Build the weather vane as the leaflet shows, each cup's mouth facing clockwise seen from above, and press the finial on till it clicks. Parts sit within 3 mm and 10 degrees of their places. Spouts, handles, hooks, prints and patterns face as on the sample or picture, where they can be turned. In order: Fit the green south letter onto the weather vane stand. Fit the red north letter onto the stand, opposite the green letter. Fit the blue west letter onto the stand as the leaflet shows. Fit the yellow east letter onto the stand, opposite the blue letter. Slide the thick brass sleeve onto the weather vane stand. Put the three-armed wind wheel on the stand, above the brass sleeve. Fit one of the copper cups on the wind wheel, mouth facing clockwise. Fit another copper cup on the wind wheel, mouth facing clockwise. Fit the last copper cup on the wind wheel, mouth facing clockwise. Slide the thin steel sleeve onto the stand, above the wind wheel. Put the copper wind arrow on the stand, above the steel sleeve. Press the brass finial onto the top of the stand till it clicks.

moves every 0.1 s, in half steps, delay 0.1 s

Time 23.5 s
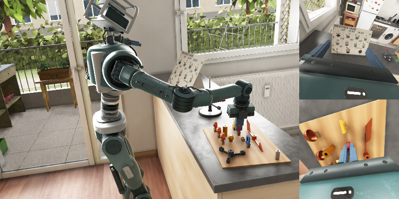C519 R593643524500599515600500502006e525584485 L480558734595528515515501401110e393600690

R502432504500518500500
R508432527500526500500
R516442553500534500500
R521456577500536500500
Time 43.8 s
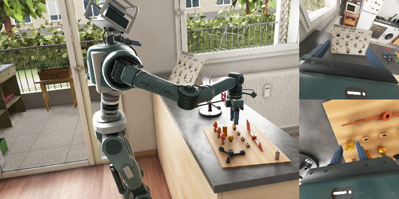C519 R593641539500600500502500400041e531586496 L480558734595528515515501401110e393600690

R500514500
hold
R500500500
R500500500500500500460
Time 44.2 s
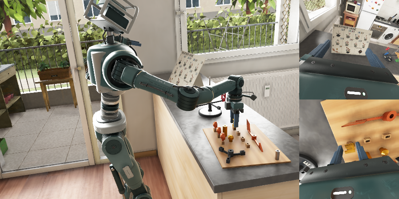C519 R593644539500600500502500400041e531587497 L480558734595528515515501401110e393600690

hold
hold
hold
hold
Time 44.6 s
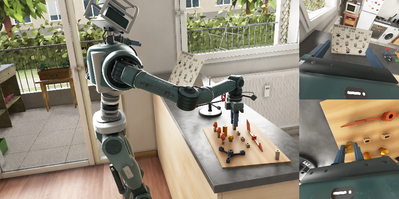C519 R593644539500600500502500400026e531587497 L480558734595528515515501401110e393600690

hold
R499486501
R500472503500496500500
R499466507500484500500
R498470511500470500500
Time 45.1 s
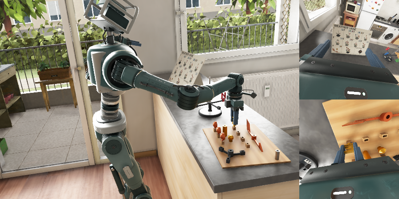C519 R593641539500600499505499400026e531586497 L480558734595528515515501401110e393600690

R498478511500464500500
R499486513500462500500
R499488513500462500500
R499488513500462500500
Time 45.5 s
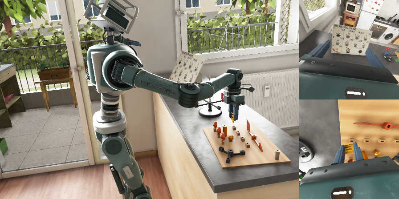C519 R592636542501600500531499405026e532584497 L480558734595528515515501401110e393600690

R498490514501462501500
R498490514501462501500
R498490514500462500500
R498490514500462500500
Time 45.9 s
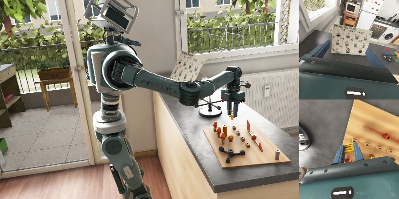C519 R592634545500600500556500417026e533583498 L480558734595528515515501401110e393600690

R498492514500464500500
R498492514500464500500
R498492514500462500500
R498492514500462500500
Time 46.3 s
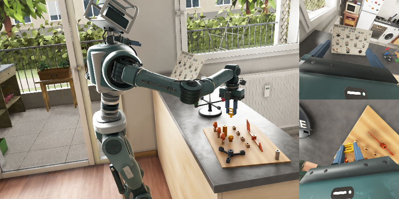C519 R592632548500600500577500436026e534581499 L480558734595528515515501401110e393600690

R498492514499462501500
R498492514499462501500
R499492516500464500500
R498492517500464500500
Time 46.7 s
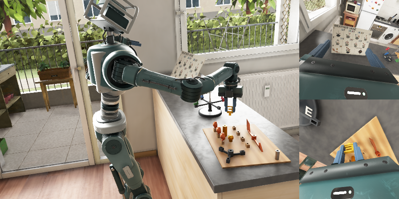C519 R591631551500600499592500460026e535580501 L480558734595528515515501401110e393600690

R498492517500462500500
R498492514500462500500
R498494514500462500500
R498494514500462500500
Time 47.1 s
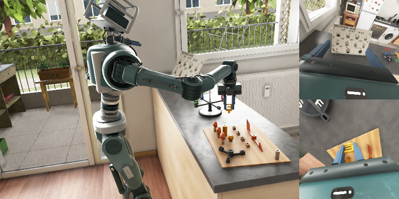C519 R591629554500600500599500486026e536579503 L480558734595528515515501401110e393600690

R498492517501462501500
R498492517501462501500
R496494516500464500500
R498494514500464500500
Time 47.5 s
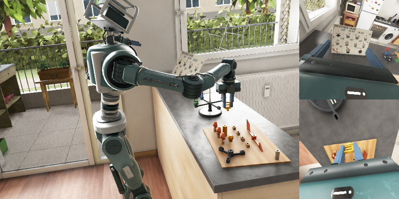C519 R590627558500600500599500515026e537578505 L480558734595528515515501401110e393600690

R498492514500462500500
R499492516500462500500
R498494517500462500500
R498494517500462500500
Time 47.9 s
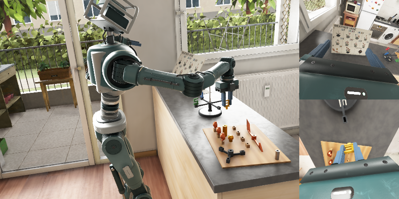C519 R590626561500600500591500541026e538577506 L480558734595528515515501401110e393600690

R498494514499464501500
R498494514499464501500
R496494516500462500500
R498492517500462500500
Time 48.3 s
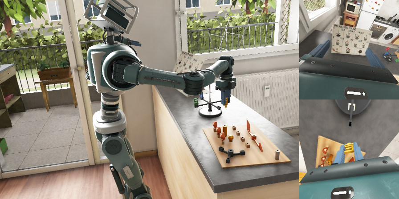C519 R589625564500600500576500565026e539576509 L480558734595528515515501401110e393600690

R499492516500462500500
R498494514500464500500
R496496516500464500500
R498494517500462500500
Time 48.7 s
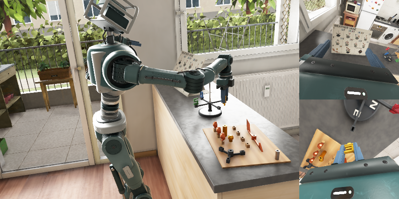C519 R589623567500600500558500581026e540574511 L480558734595528515515501401110e393600690

R499494516500462500500
R498494514500462500500
R496494516500462500500
R498494517500462500500
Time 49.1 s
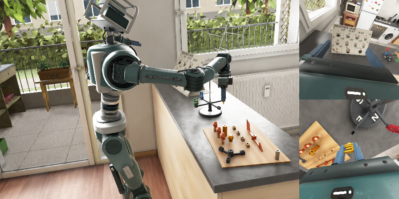C519 R588622571501600500530500595026e540573513 L480558734595528515515501401110e393600690

R498496517500464500500
R498496517500464500500
R498496517500462500500
R498496517500462500500
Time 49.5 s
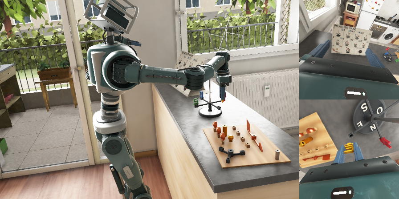C519 R588621574501600500506500600026e541572515 L480558734595528515515501401110e393600690

R498498517500464500500
R496500516500464500500
R495506512499468501500
R492514509500476500500
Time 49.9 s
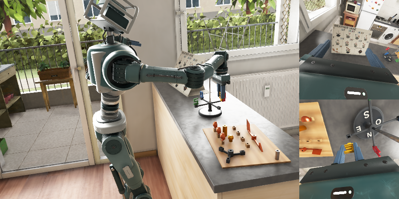C519 R587621578501600500479500598026e542571518 L480558734595528515515501401110e393600690

R493520505500486500500
R497520500
hold
R500504500
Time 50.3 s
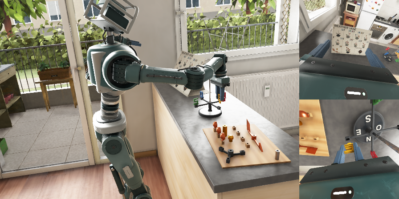C519 R586625579501600500467500594026e542573518 L480558734595528515515501401110e393600690

hold
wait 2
R491506495
R484512488
R487514491
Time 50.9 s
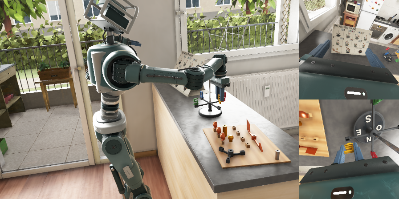C519 R586625579501600500467500594026e541573518 L480558734595528515515501401110e393600690

R496512496
R500510500
R501510501
R500512500
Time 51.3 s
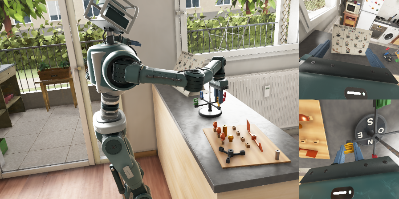C519 R584628577501600500467500594026e541575515 L480558734595528515515501401110e393600690

R500514500
R500514500
R500512500
R500508500
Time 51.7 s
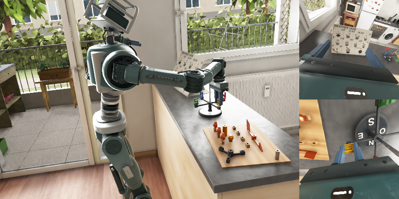C519 R584631577501600500467500594026e541576516 L480558734595528515515501401110e393600690

hold
hold
hold
hold
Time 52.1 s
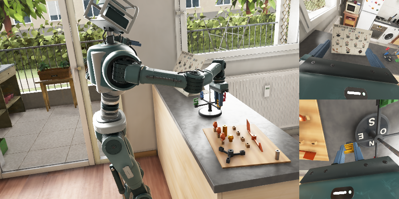C519 R584632577501600500467500594026e540576516 L480558734595528515515501401110e393600690

R500500500500500500515
hold
hold
hold
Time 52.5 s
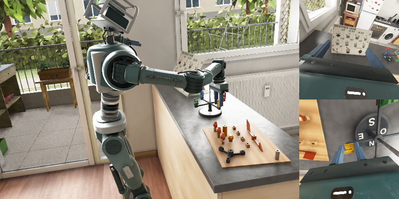C519 R584632577501600500467500594038e540576516 L480558734595528515515501401110e393600690

hold
hold
hold
hold
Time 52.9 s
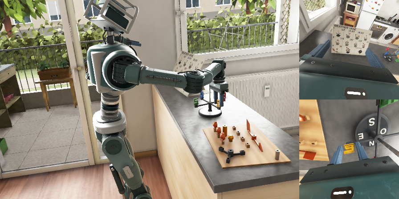C519 R584632577501600500467500594041e540576516 L480558734595528515515501401110e393600690

hold
hold
hold
hold
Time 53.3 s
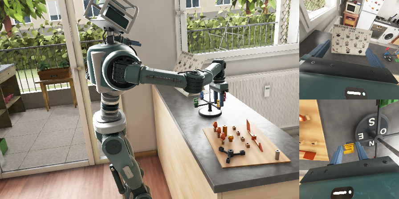C519 R584632577501600500467500594041e540576516 L480558734595528515515501401110e393600690

hold
hold
hold
hold
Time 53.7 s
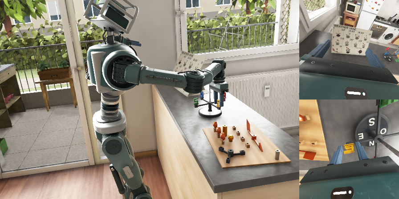C519 R584632577501600500467500594041e540576516 L480558734595528515515501401110e393600690

hold
hold
R500482500
R499464501500502500500
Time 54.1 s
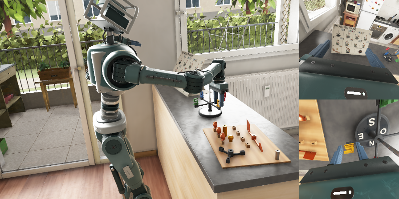C519 R584632577501600500467500594041e540576516 L480558734595528515515501401110e393600690

R496444499500506500500
R490436493499512501500
R485438489499524504500
R481448485499532507494
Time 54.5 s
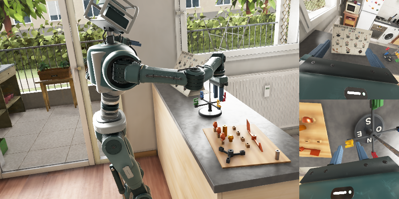C519 R583623577501600500470500595041e541572515 L480558734595528515515501401110e393600690

R480454484499536507500
R478458485499536507500
R478458485499538507500e498466482
R477458484500538508500e496454475
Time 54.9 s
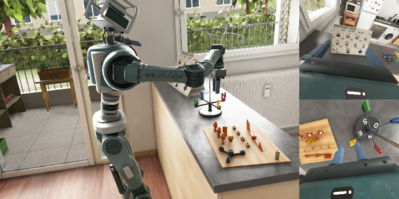C519 R579611574495600500496500600035e541568512 L480558734595528515515501401110e393600690

R477458484502538507500e496464477
R478460485502538507500e492468476
R481460485502536507500e491468475
R481462482503536508500e491474475
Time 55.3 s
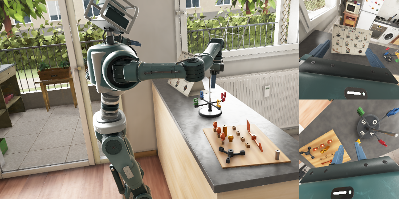C519 R574602571490600502524500597035e540560507 L480558734595528515515501401110e393600690

R482466481503536508500
R484468479503538506500
R486470476503538506500
R488474475505536507500
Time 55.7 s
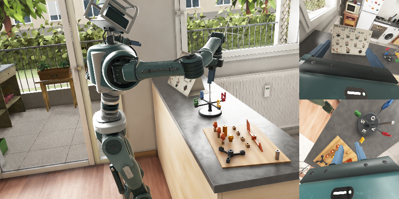C519 R570594567486599508550500587035e537556501 L480558734595528515515501401110e393600690

R491478475505536507500
R493480472506538505500
R495484470506538505500
R495486468506536505500
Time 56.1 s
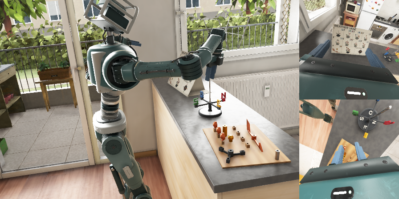C519 R568589561485598515572500570035e534555494 L480558734595528515515501401110e393600690

R497490468506536503500
R500492465506536503500
R503496462507538504500
R504498460507538504500
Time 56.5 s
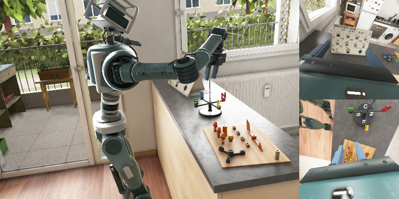C519 R568586554487596523588500548035e529556486 L480558734595528515515501401110e393600690

R504502457506536503500
R507504457507536501500
R508508456507536501500
R510510457507538501500
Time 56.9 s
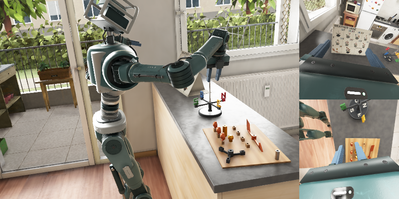C519 R569587545493595531598500522035e522557477 L480558734595528515515501401110e393600690

R508512461507538501500
R509514464508536500500
R509518467508536500500
R509520467507538498500
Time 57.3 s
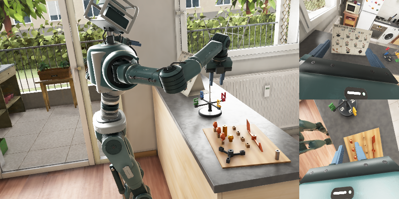C519 R571589536502593537600500495035e515559470 L480558734595528515515501401110e393600690

R507522471507538498500
R508524474507536498500
R508528477507536498500
R509532478506538497500
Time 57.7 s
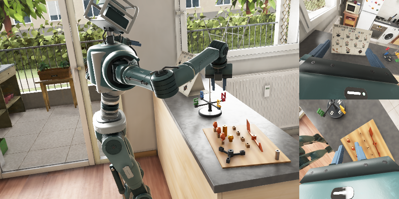C519 R572593531512591540596500471035e507561464 L480558734595528515515501401110e393600690

R508534483506538497500
R507536487507536495500
R505540488505536494500
R507542490505538494500
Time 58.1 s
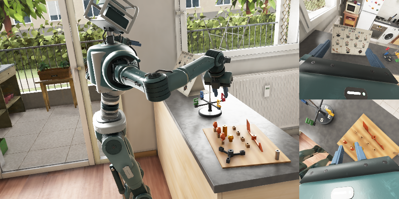C519 R574601526526588539582500443035e500562460 L480558734595528515515501401110e393600690

R505544494505538494500
R506546497505538494500
R506548497505538494500
R505550494503538494500
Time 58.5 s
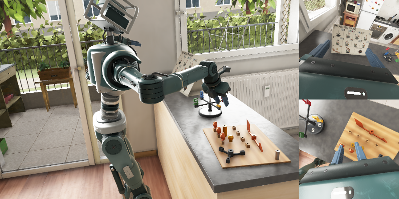C519 R575610525540585533563500423035e495563458 L480558734595528515515501401110e393600690

R505548494503538494500
R504548496504538493500
R504550496504536493500
R504550496501532493500
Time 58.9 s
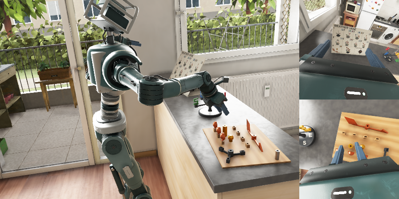C519 R576620524552583523540500408035e495565458 L480558734595528515515501401110e393600690

R503542497501520496500
R501532499501508499500
R501516499
hold
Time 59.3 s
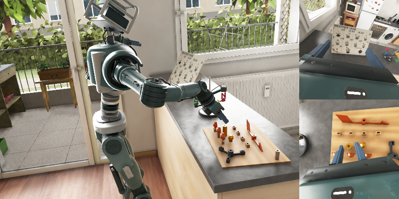C519 R576630523557581515526500403035e497567459 L480558734595528515515501401110e393600690

R500500500
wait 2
R503512503500502500500
R507526507
R507534510
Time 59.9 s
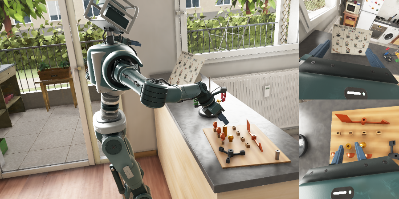C519 R577631523557581515525500403035e498568460 L480558734595528515515501401110e393600690

R509536508
R507534507
R507530504
R506524503e513500507
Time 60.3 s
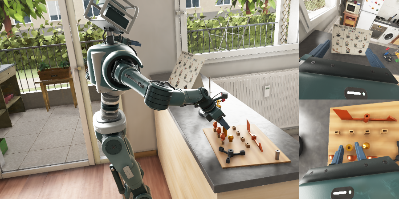C519 R578638525557581515525500403035e502571462 L480558734595528515515501401110e393600690

R506522500e510504507
R504512501e506502503
hold
hold
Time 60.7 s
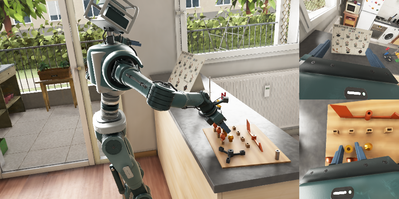C519 R579643526557581515525501403035e504572463 L480558734595528515515501401110e393600690

R499498499500500500465
hold
R500500500
hold
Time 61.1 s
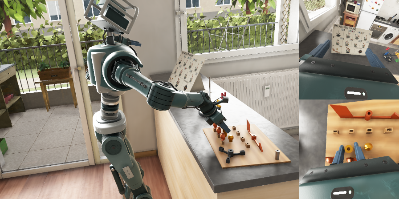C519 R579643526557581515525501403026e503571463 L480558734595528515515501401110e393600691

hold
hold
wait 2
R500486500
R500468503
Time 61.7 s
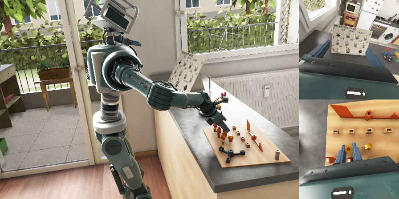C519 R579643526557581515525500403020e504571463 L480558734595528515515501401110e393600690

R499448518500496500500
R496436537500494500500
R492432558500492500500
R491430574500492500500
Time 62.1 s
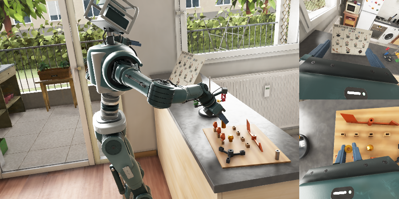C519 R579631531556581517528500404020e504570463 L480558734595528515515501401110e393600690

R490432581500492500500
R490434581500492500500
R492436580500492500500
R492438580500492500500
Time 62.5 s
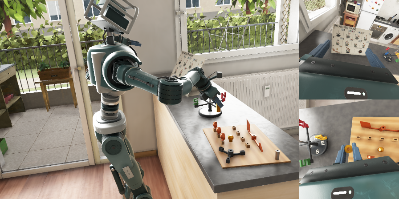C519 R577617548555581520533500406020e512569468 L480558734595528515515501401110e393600690

R490440578500492500500e551484545
R492440577500492500500e551478550
R491442574500492500500
R491444574500492500500
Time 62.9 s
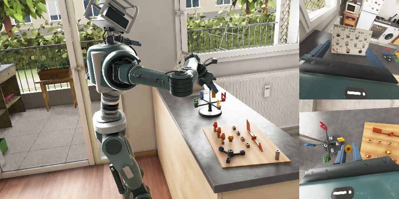C519 R575604564554581523539500408020e523566478 L480558734595528515515501401110e393600690

R490446573500492500500
R490448573500492500500
R491448571501492499500
R493448570501494499500
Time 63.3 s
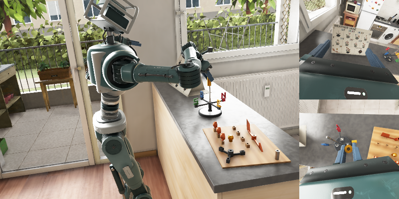C519 R573593580552581526544500410020e533562491 L480558734595528515515501401110e393600690

R493452567500494500500
R494458563500494500500e522470559
R502476548e514480540
R510500531500498500500
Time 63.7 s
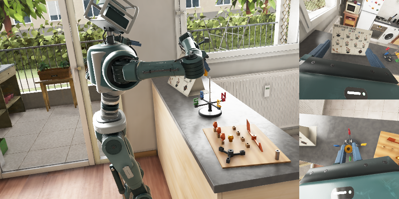C519 R572584594551581528548500412020e539557504 L480558734595528515515501401110e393600690

R510514515
R505516507
R500510500
hold
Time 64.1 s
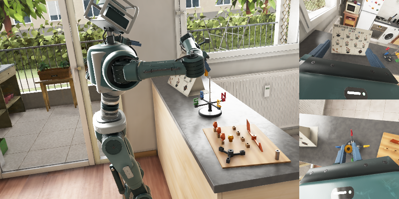C519 R573586597551581529548501413020e540557508 L480558734595528515515501401110e393600690

hold
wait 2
R509502505
R519504512
R522504515
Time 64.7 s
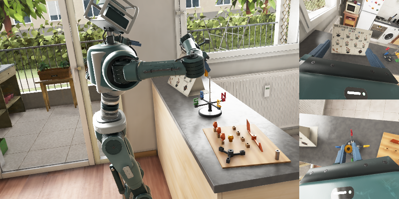C519 R574586597551581529548501412020e540557508 L480558734595528515515501401110e393600690

R520504513
R516502509
R510502507
R504506504
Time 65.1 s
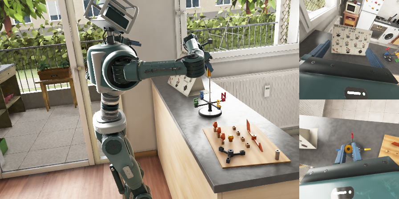C519 R578588599551581528548500412020e541558511 L480558734595528515515501401110e393600690

R501510501
R500512500
R500512500
R500512500
